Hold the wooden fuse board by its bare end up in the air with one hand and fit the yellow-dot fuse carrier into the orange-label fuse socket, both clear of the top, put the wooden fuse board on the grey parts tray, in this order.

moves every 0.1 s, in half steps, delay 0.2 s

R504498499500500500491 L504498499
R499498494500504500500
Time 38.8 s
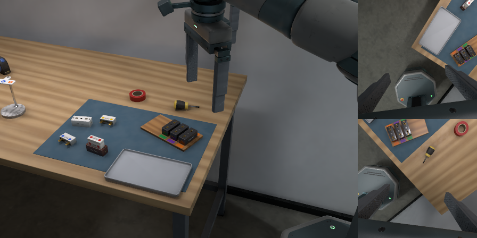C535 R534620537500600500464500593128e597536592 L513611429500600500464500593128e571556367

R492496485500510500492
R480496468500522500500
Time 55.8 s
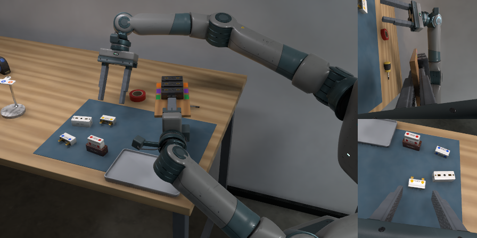C535 R441676523483582446405500530067e538627567 L494648480498501600500400501009e565677373

hold
hold
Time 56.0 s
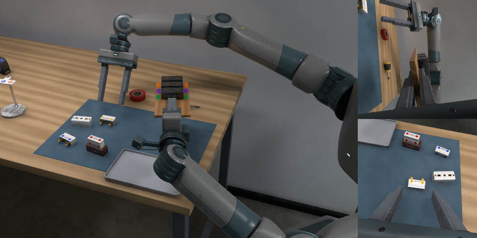C535 R441676523483582446405500530067e538627567 L494648480498501600500400501009e565677373

R503502496500500500495
R503506492
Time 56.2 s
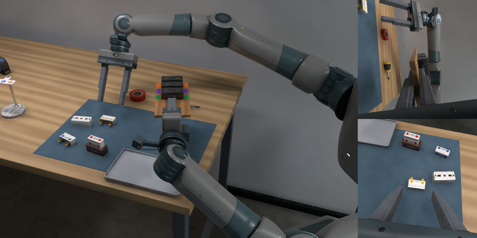C535 R441676523483582446405500530067e538627567 L494648480498501600500400501009e565677373

R500518486
R499526478500498500500
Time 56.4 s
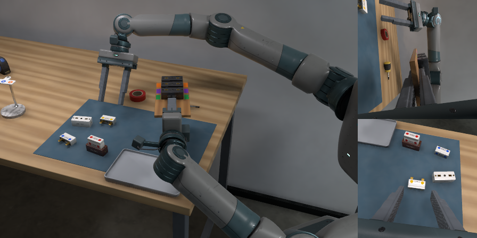C535 R441677523483582446405500530062e538627567 L494648480498501600500400501009e565677373

R499534474
R496536470e488508481
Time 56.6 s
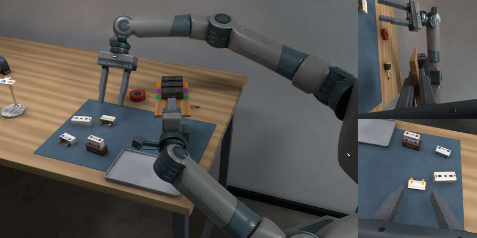C535 R440678522483582445405500530062e537627567 L494648480498501600500400501009e565677373

R496536470e487502479
R496534472500500502500e488500481
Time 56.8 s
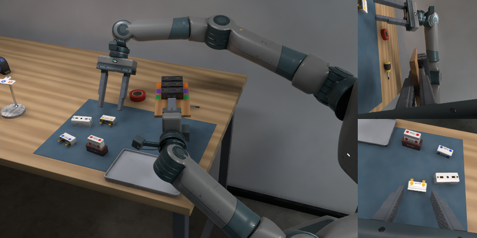C535 R440681519483582445405500530062e537629566 L494648480498501600500400501009e565677373

R499528478e488500483
R500518484
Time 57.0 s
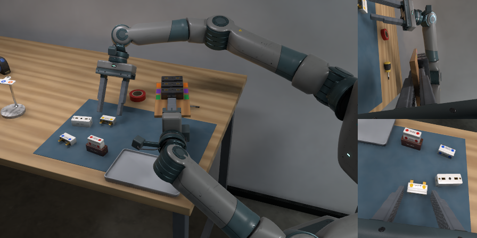C535 R439685517483582445404500530062e536629565 L494648480498501600500400501009e565677373

R501510490
hold
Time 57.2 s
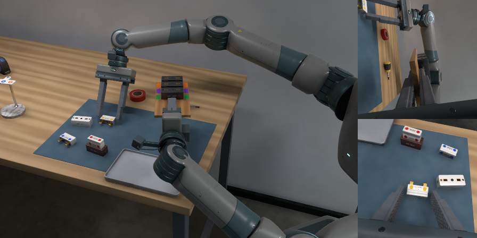C535 R439687515483582445404500530062e536628564 L494648480498501600500400501009e565677373

hold
hold
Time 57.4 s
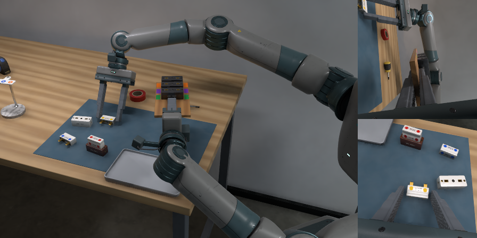C535 R439688515483582445404500530062e535628564 L494648480498501600500400501009e565677373

hold
R504496499500500500460
R504496499500500500460
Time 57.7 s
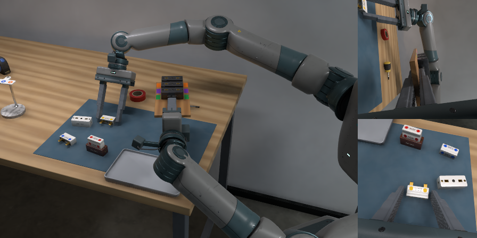C535 R439688515483582445404500530062e535628564 L494648480498501600500400501009e565677373

R504496499500500500460
R504496498500500500490
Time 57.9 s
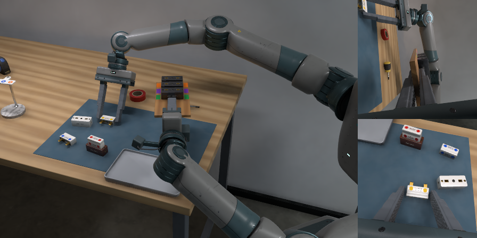C535 R439688515483582445404500530049e535628564 L494648480498501600500400501009e565677373

R504488498500500500490
R504476498500500500490
R504454499
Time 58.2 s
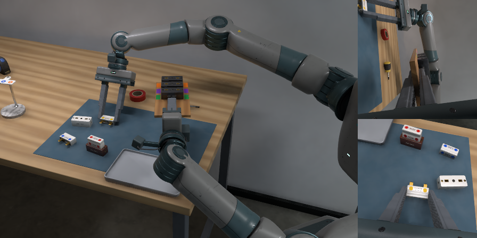C535 R439688515483582445404500530049e535628564 L494648480498501600500400501009e565677373

R506428499500504498500
R510402499497510492500
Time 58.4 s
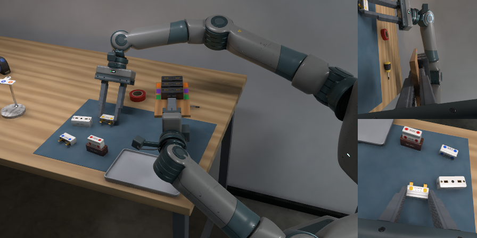C535 R439687515483582445404500530049e535628563 L494648480498501600500400501009e565677373

R516382496492520485500
R522372495487530475500
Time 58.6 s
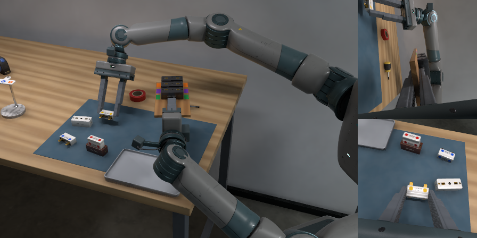C535 R439681515483582445405501531049e536626563 L494648480498501600500400501009e565677373

R528374495483542464500
R534378496480552456500
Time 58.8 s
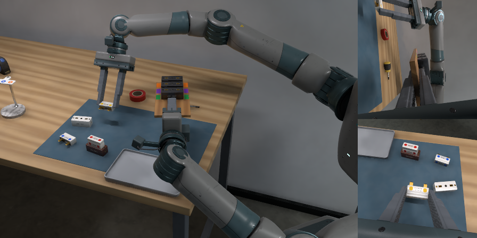C535 R440672514483581444407505536049e536622562 L494648480498501600500400501009e565677373

R538384495477558448500
R540386495477562446500
